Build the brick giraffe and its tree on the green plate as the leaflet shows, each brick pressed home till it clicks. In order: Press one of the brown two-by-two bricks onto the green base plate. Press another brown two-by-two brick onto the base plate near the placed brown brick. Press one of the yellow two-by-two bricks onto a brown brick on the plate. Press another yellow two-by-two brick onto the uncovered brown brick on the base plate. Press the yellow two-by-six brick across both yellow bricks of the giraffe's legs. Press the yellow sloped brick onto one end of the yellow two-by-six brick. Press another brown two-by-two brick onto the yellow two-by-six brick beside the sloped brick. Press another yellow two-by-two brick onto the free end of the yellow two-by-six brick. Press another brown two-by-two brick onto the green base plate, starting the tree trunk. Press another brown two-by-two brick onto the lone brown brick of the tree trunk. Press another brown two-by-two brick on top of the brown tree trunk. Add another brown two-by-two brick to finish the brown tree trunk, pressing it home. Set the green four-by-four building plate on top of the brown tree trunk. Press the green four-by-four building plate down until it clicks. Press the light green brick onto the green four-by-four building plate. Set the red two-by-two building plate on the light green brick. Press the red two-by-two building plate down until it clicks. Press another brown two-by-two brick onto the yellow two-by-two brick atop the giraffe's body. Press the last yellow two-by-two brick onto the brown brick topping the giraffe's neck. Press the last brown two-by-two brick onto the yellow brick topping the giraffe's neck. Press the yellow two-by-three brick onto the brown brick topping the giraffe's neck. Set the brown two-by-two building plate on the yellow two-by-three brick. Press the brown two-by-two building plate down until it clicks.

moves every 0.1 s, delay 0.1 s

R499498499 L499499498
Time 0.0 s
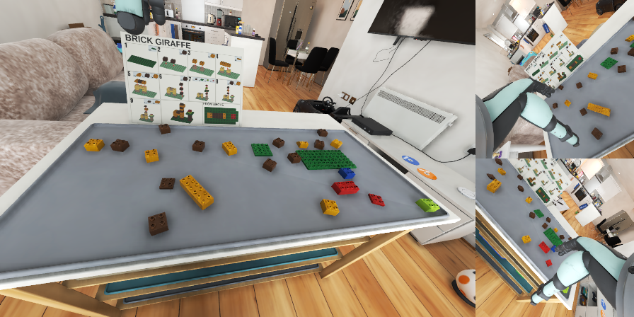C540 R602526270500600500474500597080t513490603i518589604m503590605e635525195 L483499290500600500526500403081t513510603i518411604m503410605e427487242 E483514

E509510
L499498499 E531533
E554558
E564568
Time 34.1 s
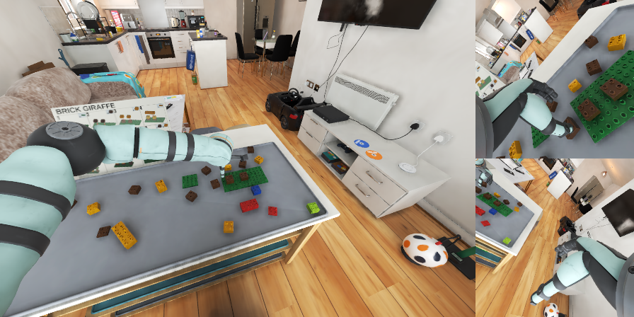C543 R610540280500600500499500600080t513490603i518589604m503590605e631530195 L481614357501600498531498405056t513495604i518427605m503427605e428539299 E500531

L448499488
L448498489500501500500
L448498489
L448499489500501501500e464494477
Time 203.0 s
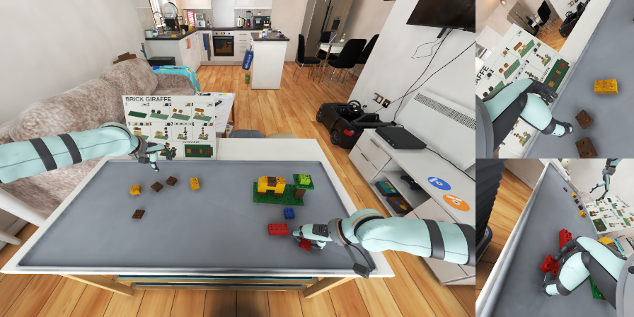C543 R554632296500600500410500544016t514519591i514558592m505537556e630553254 L430605357500600500464500407056t512495604i518427606m503426605e386542274 E500531

R502467516500515500500
R503470519500517500500
R503474521500518500500
R504477522501518500500
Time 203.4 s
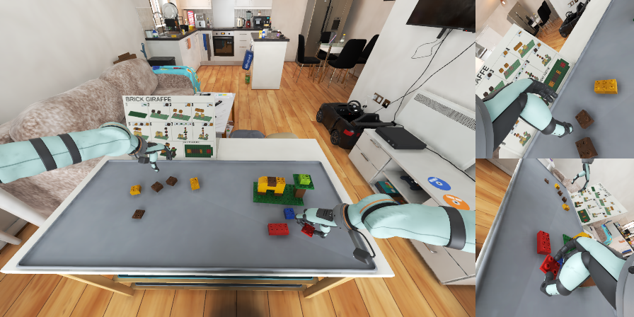C543 R555619303500600500422500562016t514519591i514558592m505537555e631547253 L430605357500600500464500407056t512495604i518427606m503426605e386542274 E500531

R504478521501518500500
R503479520500518500500
R503480520500518500500
R503481521501518500500
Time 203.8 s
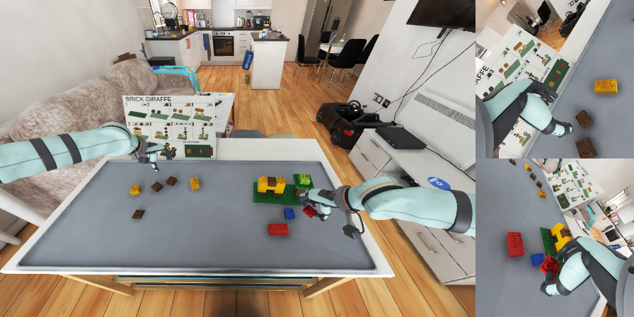C543 R557610313500600500442500581016t514519591i514558592m505537555e630545256 L430605357500600500464500407056t512495604i518427606m503426605e386542274 E500531

R503481521501518500500
R503481521500518500500
R503481522500518500500
R504481524501518500500
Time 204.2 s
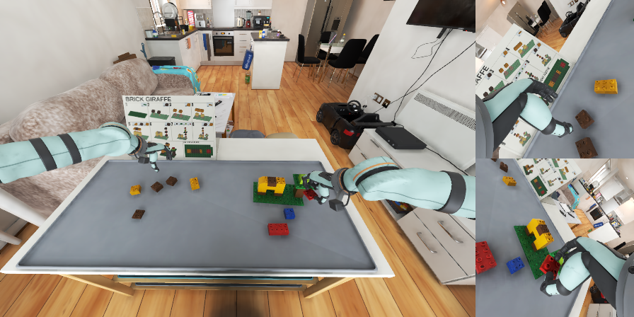C543 R558602323500600500466500594016t514519591i514558592m505537555e627544261 L430605357500600500464500407056t512495604i518427606m503426605e386542274 E500531

R504482526501518500500
R504484529500518499500
R504493528500516499500
R504507522501514500500e487506518
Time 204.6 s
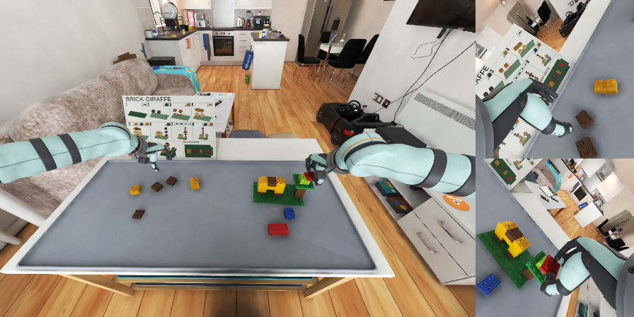C543 R560595335500600500494500600016t514519591i514558592m505537555e623544269 L430605357500600500464500407056t512495604i518427606m503426605e386542274 E500531

R503515513501510500500
R501514505
R500509499
R500503498
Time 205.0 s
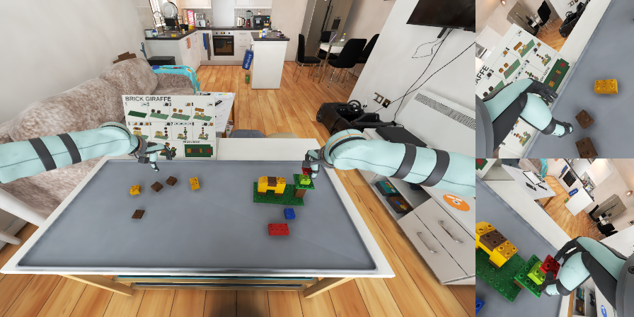C543 R561600342500600500509500600016t514519591i514558592m505537555e619547273 L430605357500600500464500407056t512495604i518427606m503426605e386542273 E500531

hold
R500499499
hold
hold
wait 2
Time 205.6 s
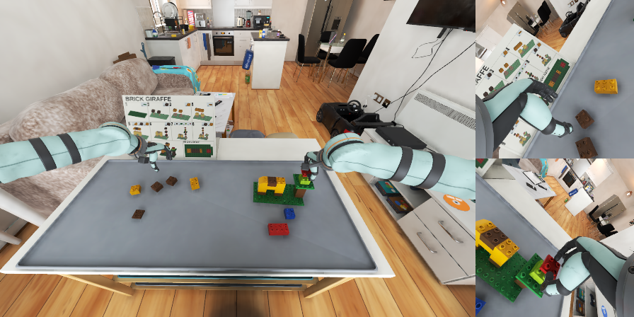C543 R561601342500600500508500600016t514519591i514558592m505537555e619547274 L430605357500600500464500407056t512495604i518427606m503426605e386542273 E500531

hold
R502505499500500504500
R503510500501501507500
R503508500501501505500
R501506499
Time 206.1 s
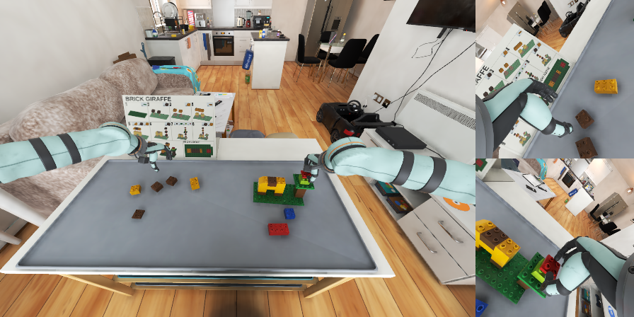C543 R561604342494600501509500600016t514519591i514558592m505537555e620549272 L430605357500600500464500407056t512495604i518427606m503426605e386542273 E500531

R500504499
R500503499
R500503499
R500502499
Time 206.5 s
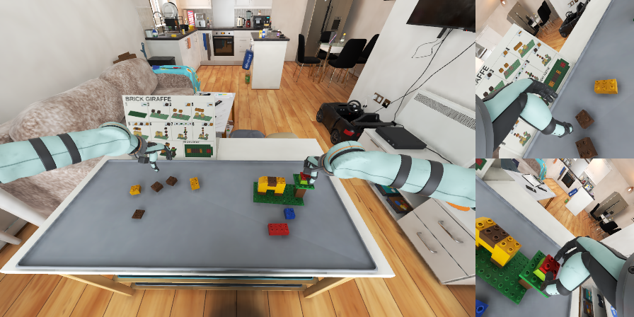C543 R562606342493600501509500600016t514519591i514558592m505537555e620550272 L430605357500600500464500407056t512495604i518427606m503426605e386542273 E500531

R500502499
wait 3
R500500499t500502499i501496499
R500499499t500501500i500499500
Rt500499500i500501500
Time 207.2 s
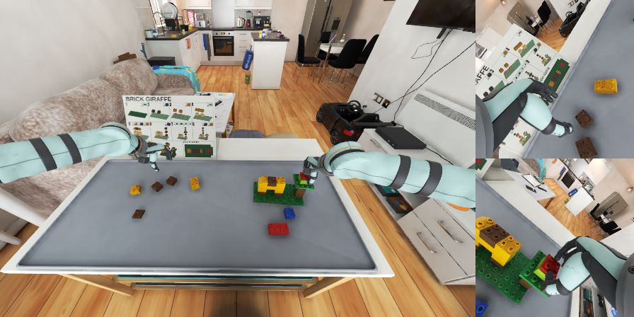C543 R562607343493600501509500600016t514519591i515558592m505537555e620551272 L430605357500600500464500407056t512495604i518427606m503426605e386542274 E500531

R500498499t500498500
Rt500497500i500503500
R500496499t499497500
R500492498t499493500i499508500m500500503
R500487498500500499500t499489504i499512503m500500505
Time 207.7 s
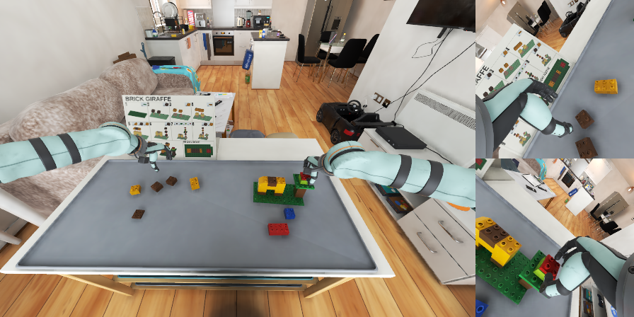C543 R562606342493600501509500600019t514517591i515560592m505537555e620550272 L430605357500600500464500407056t512495604i518427606m503426605e386542273 E500531

R500482499500500497500i498511504m500500505
R499479499499500496500m500500504
R499483499499500496500m500500503
R499488499500500496500
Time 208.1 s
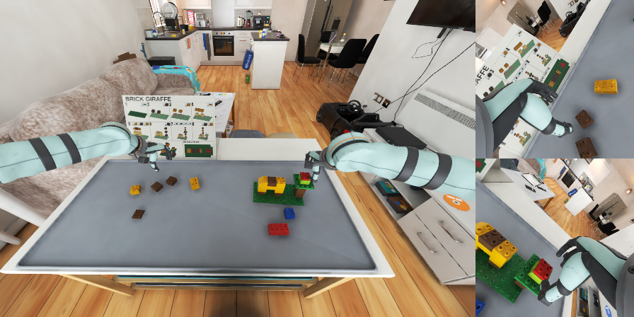C543 R561599342497600500509500600036t513506594i513573595m505537560e620547272 L430605357500600500464500407056t512495604i518427606m503426605e385542273 E500531

R500493499
hold
R501498499
hold
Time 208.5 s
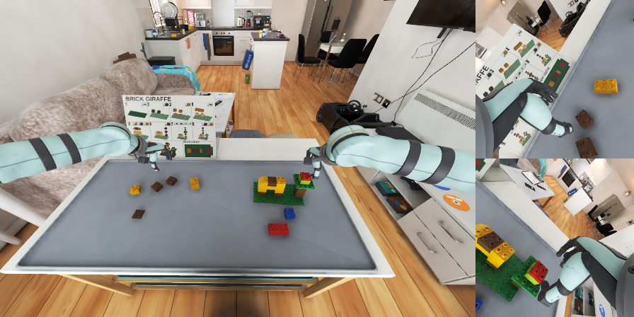C543 R561596342500600500509500600037t513505595i512573596m505537562e619545273 L430605357500600500464500407056t512495604i518427606m503426605e386542273 E500531

hold
Rt511507503i501506501m500500506
Rt534524501i503520501m499509527
Rt545544490i506536494m498545543
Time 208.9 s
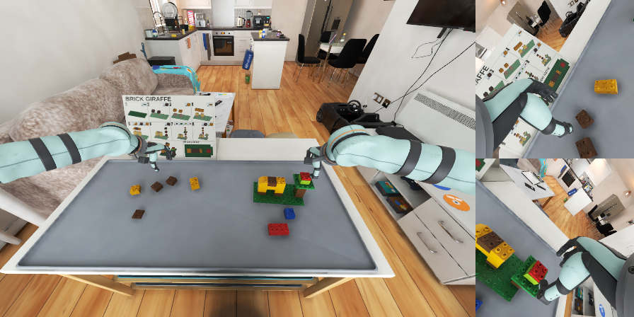C543 R562596342500600500509500600036t519508596i513577596m505536566e619545273 L430605357500600500464500407056t512495604i518427606m503426605e386542273 E500531

Rt536559475i508538487m498582524
Rt507561466i507523488m500583496
Rt492544472i505510492
Rt484524485i502504496m501513492
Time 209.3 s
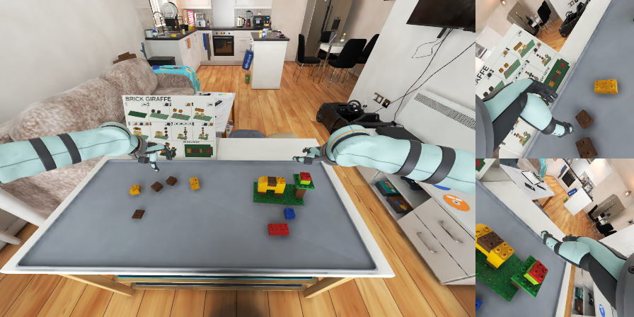C543 R562596342500600500509500600033t562571571i521616586m503618595e619545273 L430605357500600500464500407056t512495604i518427606m503426605e386542273 E500531

Rt491506498i498494506m500495504
Rt493490509i492469520m499461517
Rt490476512i492441523m500426500
Rt481466508i496433513m501425473
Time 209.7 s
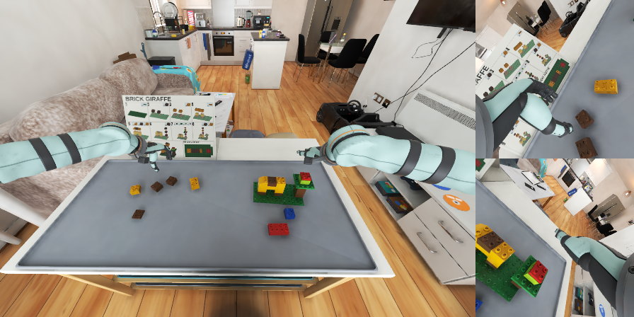C543 R562596342500600500509500600008t547580569i517601598m503602603e619545273 L430605357500600500464500407056t512495604i518427606m503426605e386542273 E500531

Rt474463498i499454503m502450461
Rt479472496i501474497
Rt488484495i500491498m501496489
Rt494493497i500495499m500499494
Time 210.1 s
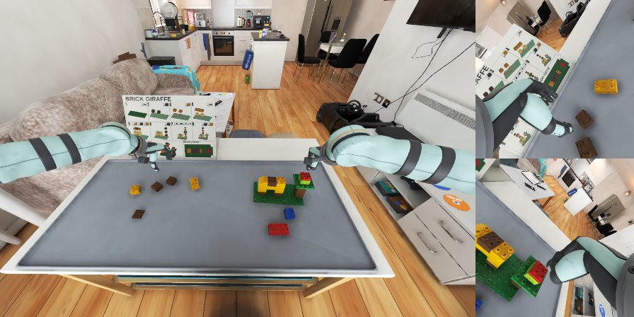C543 R562596342500600500509500600000t523542571i514545606m505537568e619545273 L430605357500600500464500407056t512495604i518427606m503426605e386542273 E500531

R500499499i500498499m500500496
R499504499499500500500i500498499m500500497
R499509499t498499499
R500511499m500500499
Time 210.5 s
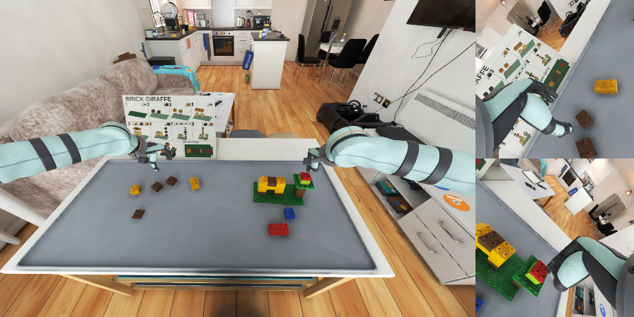C543 R561598342500600499509501600000t519538568i514541604m505537563e619546274 L430605357500600500464500407056t512495604i518427606m503426605e386542273 E500531

R500510499
R500508499
R500506499
R500505499i499503501
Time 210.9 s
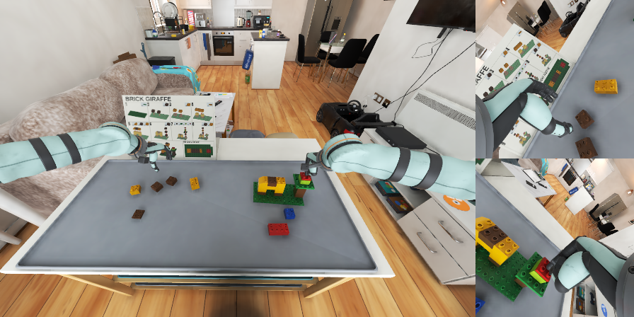C543 R561602342500600500509500600000t517537568i515540604m505537562e619548274 L430605357500600500464500407056t512495604i518427606m503426605e386542273 E500531

R501508499
R501509499
R501511499i499503501
R501512499
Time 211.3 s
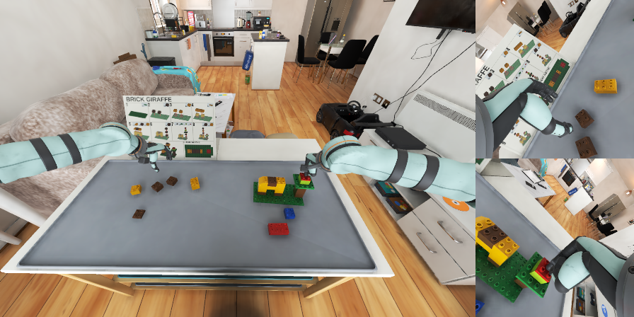C542 R562604343500600500509500600000t517537568i515539604m505537562e619549275 L430605358500600500464500407056t512495604i518427606m503426605e386543274 E500531

Ri499503501
R501509497
R500506496
R500504495i499505502
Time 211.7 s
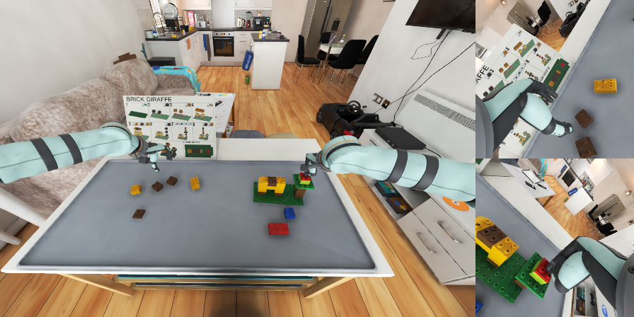C542 R562603344500600500509500600000t517537568i515538603m505537562e619549275 L430605358500600500464500407056t512495604i518427606m503426605e386543274 E500531

R500500495
R500494496i499504501
R500487498
R500482499i500499500
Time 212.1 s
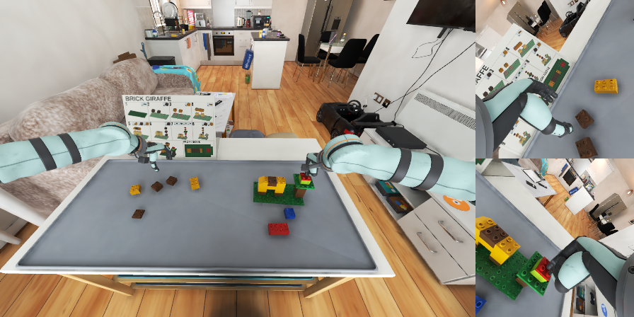C543 R561602342500600499509501600000t517537568i514542605m505537562e619548273 L430605357500600500464500407056t512495604i518427606m503426605e386542273 E500531

R500483498i500499500
R500489498i500498500
Ri500498499
hold
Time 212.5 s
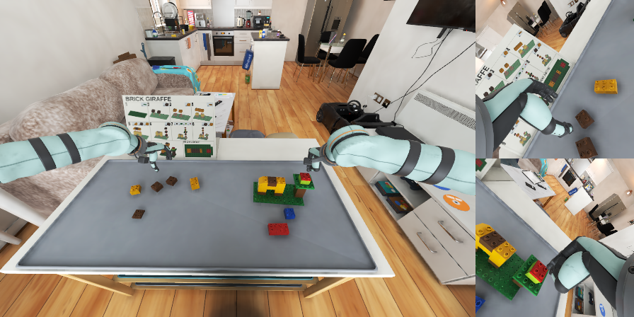C543 R561596342500600499509501600000t517537568i514541605m505537562e619545273 L430605357500600500464500407056t512495604i518427606m503426605e386542273 E500531

hold
hold
R506498494500499500500 L500505498
R512498489500498500500 L501512498
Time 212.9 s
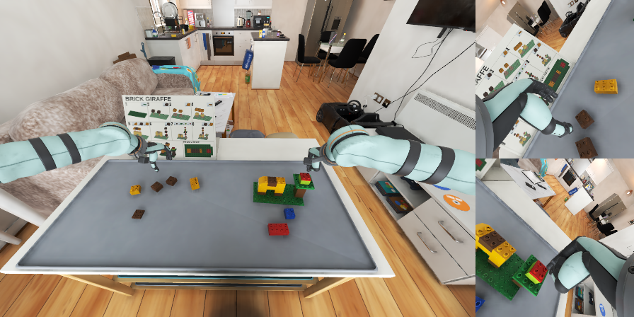C543 R562597341500600499509501600000t517537568i514540604m505537562e619545273 L430605357500600500464500407056t512495604i518427606m503426605e386542273 E500531

R519499483501497501500 L502518499500499500500
R526499478501495500500 L501523499
R532499474500493500500 L501522498
R534498471500492500500 L501518498
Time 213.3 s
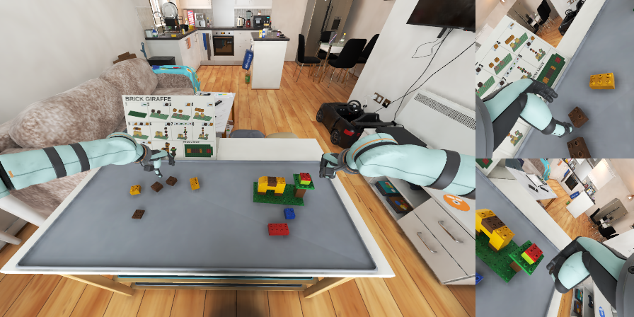C543 R571597334500600500502500600000t517537568i514540604m505537562e626542263 L430615357500600500465500406056t512495604i518427605m503426605e386546275 E500531

R533498471500493500500 L500512499
R531499473500494500500 L500508499
R526499478499495500500 L500503499
R521499483499496500500
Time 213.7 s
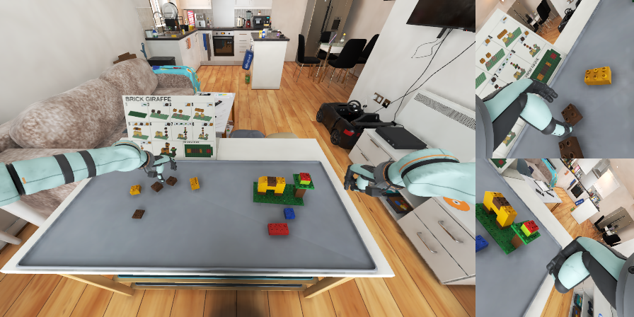C543 R585597322500600501492499600000t517537568i514540604m505537562e632534244 L431620357500600500465500406056t512495604i518427606m503426605e387550276 E500531

R514499488
R508499492500499500500
R504499496
hold
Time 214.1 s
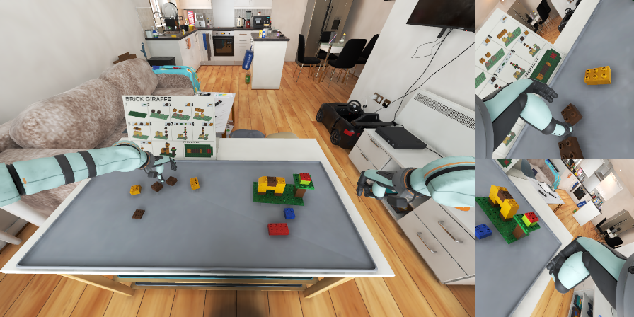C543 R591597318500600501489499599000t517537568i514540604m505537562e633528236 L430620357500600500465500406056t512495604i518427605m503426605e387550276 E500531

hold
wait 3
L501499498
hold
hold
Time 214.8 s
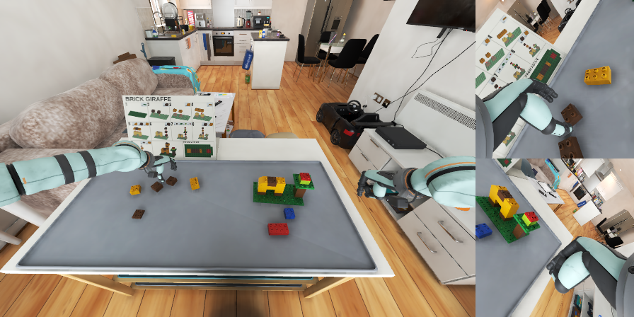C543 R591597318500600500489500599000t517537568i514540604m505537562e633528235 L431620357500600500465500406056t512495604i518427606m503426605e387550276 E500531

hold
L499506499t500494500i500505500m501505500
L499515500t500488500i500510500m501511500
L499518500t500488500i500511500m500512500
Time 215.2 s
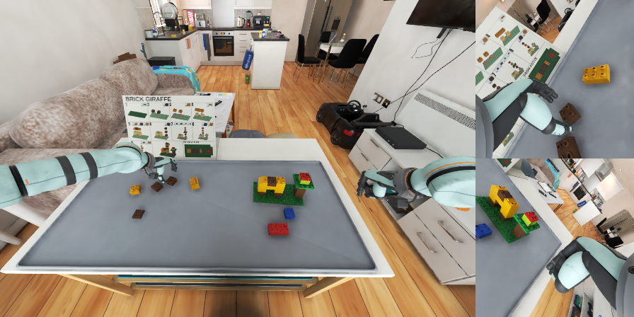C543 R591597318500600500489500599000t517537568i514540604m505537562e633528235 L430623357500600500465500406051t512492604i518429606m503429605e387551276 E500531

L500517499t500496500i500502500m500501500e506508506
L500512499t501483497i500510498m500505499
L500506499t500498500i500503500m500503500
L500502498t501491498i500509498m500505499
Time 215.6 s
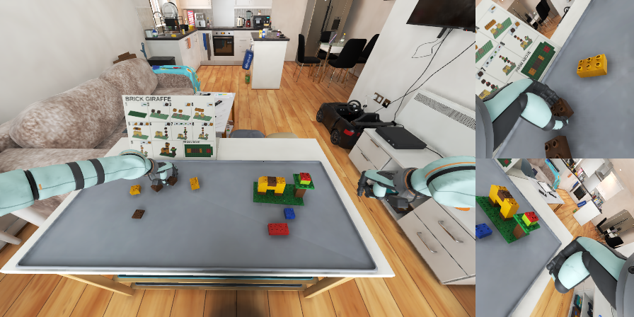C543 R591597318500600500489500599000t517537568i514540604m505537562e633528235 L431629357500600500465500406029t513479604i518439605m504437605e389554277 E500531

Lt502483495i499515497m500507499
Lt502479493i499516496m500507498
Lt502481494
L499500499t502485496i500512497m500505499
Lt501489497i500510498m500504499
Lt501492499i500507499m500503500
Lt500495499i500505499m500502500
L499499499t500498500i500503500m500501501
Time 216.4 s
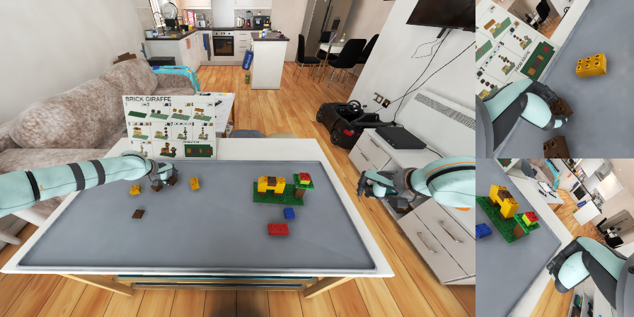C543 R591597318500600500489500599000t517537568i514540604m505537562e632528236 L430630357500600500465500406028t513480604i517440605m503439605e389554277 E500531

L500492499t500499500
L502483498i500502500m500501500
L512475497500499500500t500499500
L524471496500498500500t501500500i500501500m500500499
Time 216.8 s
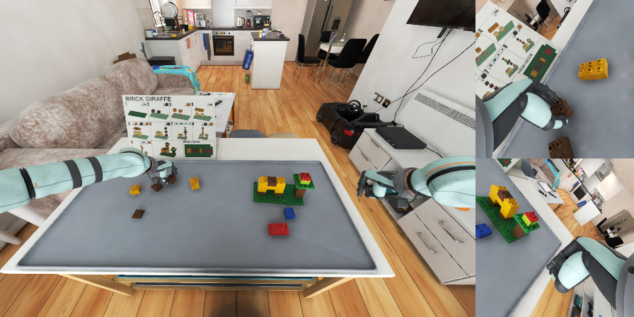C543 R591597318500600500489500599000t517537568i514540604m505537562e633528235 L432625357500600500465500406029t512481604i518440606m503439606e388553277 E500531

L536473494500498500500
L544478493500497500500
L548483493500497500500
L549486493500497500500t500498499m500501500
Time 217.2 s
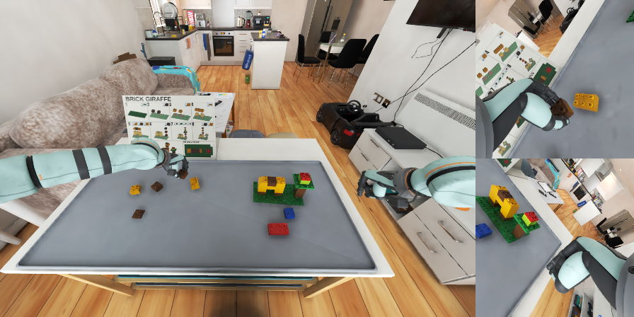C543 R591597318500600500489500599000t517537568i514540604m505537562e633528235 L448615355500600500469500405030t513482605i518440606m503439605e391548280 E500531

L549487493500496500500t500497499i500502499
L549487493500496500500e530495521
L550488493500497500500t500494499i500503499m500502500
L549488492500496500500t500492499i500504500m500503500
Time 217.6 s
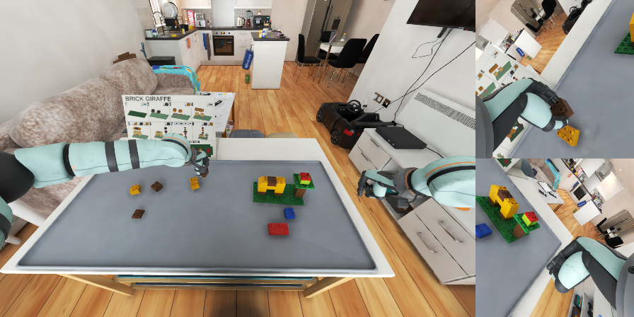C543 R591596317500600500489500599000t517537568i514540604m505537562e633528235 L470610352499600500475500403029t513482604i518440605m503440605e402546288 E500531

L549488492500496500500t500490498i500506499m500503499
L549488492500496499500t500491499
L548488493500496499500t500494499i500505499m500503499
L548488493500496500500t500496500i500503500m500502500
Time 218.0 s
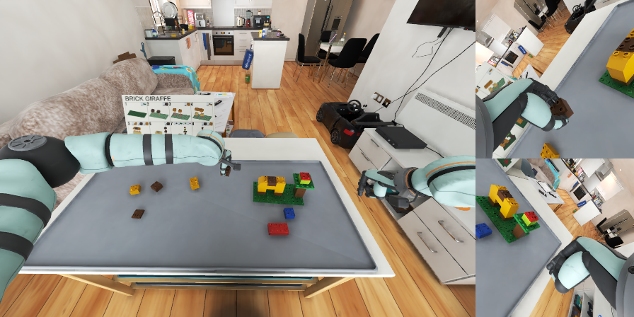C543 R591596317500600500489500599000t517537568i514540604m505537562e632528235 L492605350500600500481500402028t512481604i518441605m503440605e418545296 E500531

L549488493500496500500t500497500i500502500e548493508
L549488492501497500500t500498500m500501500
L548488492501497499500i500501500
L548490492500497499500t500498500
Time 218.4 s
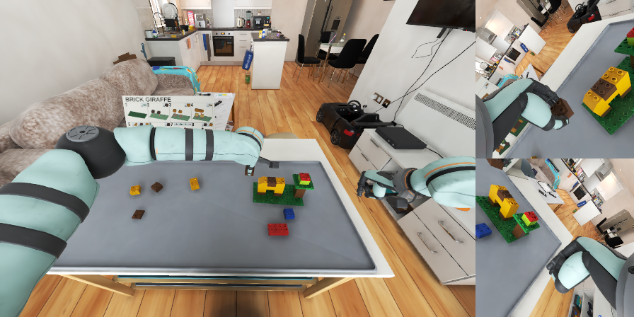C543 R591597318500600500489500599000t517537568i514540604m505537562e632528235 L514601347499600500486500401029t512482605i518441606m503440605e439543300 E500531

L547491493500497500500
L544494493501497500500t500499500
L536500494501498499500
L526506495501499499500
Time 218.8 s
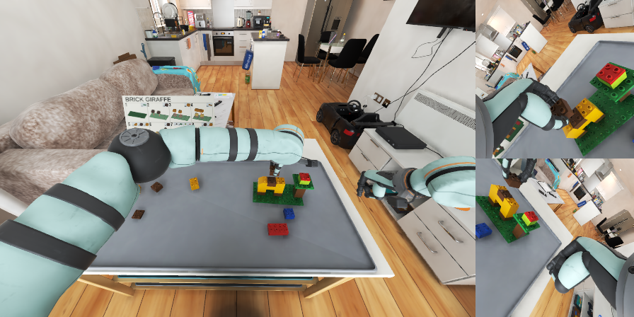C543 R591597318500600500489500599000t517537568i514540604m505537562e632528235 L535599345499600499491499400030t512482605i518440606m503440605e460543298 E500531

L513508497
L503509498
L499506499
L498501499t501499500
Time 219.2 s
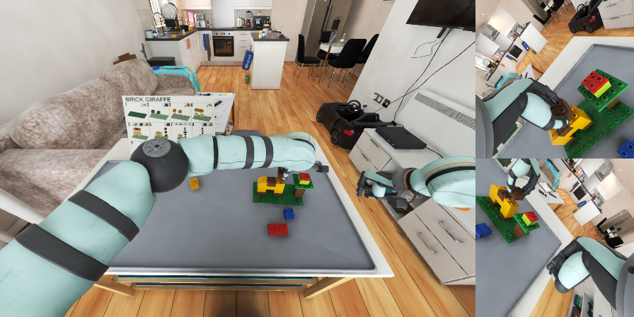C543 R591597318500600500489500599000t517537568i514540604m505537562e632528236 L541603344500600500492500400030t512482605i518440606m503440605e468546296 E500531

hold
hold
hold
hold
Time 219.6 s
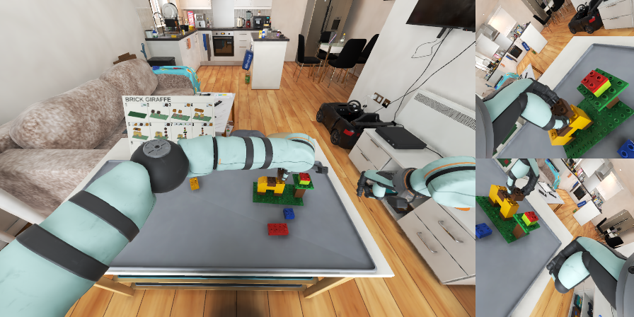C543 R591597318500600500489500599000t517537568i514540604m505537562e632528236 L540603344500600500492500400030t513483605i518440606m503440605e468546296 E500531

L498498499
hold
L498498499
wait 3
L499499499
hold
hold
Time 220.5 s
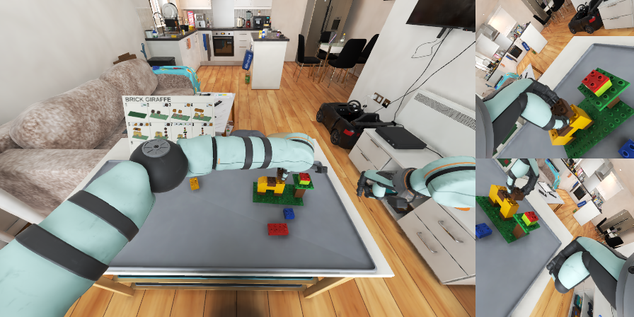C543 R591597318500600500489500599000t517537568i514540604m505537562e632528236 L540603344500600500492500400030t513483605i518440606m503440605e467546296 E500531

hold
L499503499499499500500
L499508499498499500500
L499508499
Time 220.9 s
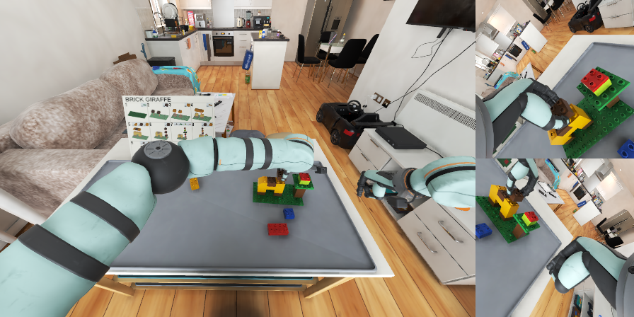C543 R591597318500600500489500599000t517537568i514540604m505537562e632528236 L540605344500600499492499400030t513483605i518440606m503440605e468547296 E500531

L499506499
L499504499
L499503499
hold
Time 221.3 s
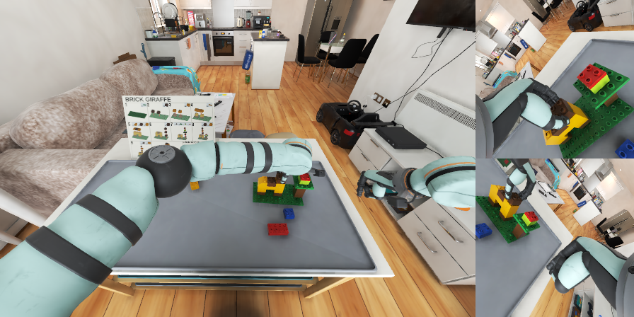C543 R591597318500600500489500599000t517537568i514540604m505537562e632528235 L540608344500600498493498400030t513483605i518441606m503440605e469549296 E500531

L499500499
hold
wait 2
Lt500488497i500505498m500502499
L499499499t501475492i499514496m500507498
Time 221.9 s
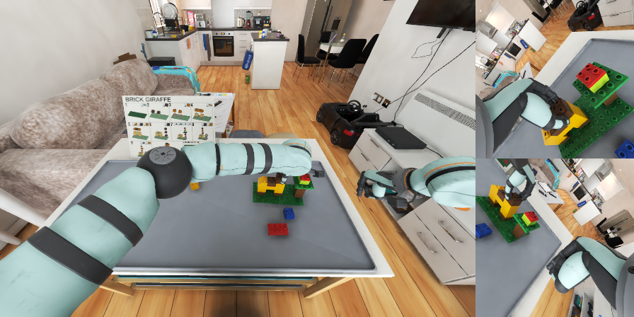C543 R591597318500600500489500599000t517537568i514540604m505537562e632528236 L540609344500600498492498400030t513483605i518441606m503440605e469550296 E500531

Lt503464484i499522492m501511496
Lt504462482i499525490m501513495
L499500498m501514495
L499502498
